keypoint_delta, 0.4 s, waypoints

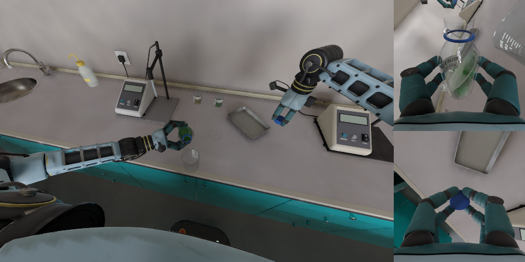R 323 392 367, 0 100 -1, 66 0 75, 4, tips 20 -8 129, 19 12 130, -19 15 130, -19 -15 130. L -52 464 354, 90 11 42, 11 87 -47, 59, tips 19 37 131, 19 -38 131, -19 -38 131, -19 38 131. Camera 580, 0 79 62, 100 0 0

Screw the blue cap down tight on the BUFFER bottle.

R500500500503500503497500496t498518490i500472483m500468482r500532482 L504502490496484516503504488t500477495i500538488m500538488r500463489
